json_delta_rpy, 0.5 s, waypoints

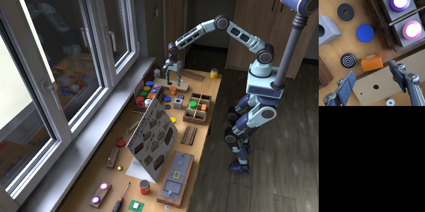R 626 122 120, 0 -1 -100, 98 -21 0, 77. Base. Camera 214 1586 1214, 26 -71 -66, -95 -31 -3

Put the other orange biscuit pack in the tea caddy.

{"arm": {"position": {"x": -0.1, "y": 0.3, "z": -44.3}, "rotation": {"roll": 0.2, "pitch": -0.3, "yaw": -0.5}}, "base": {"forward": -0.2, "left": 0.2, "turn_left": 0.0}}
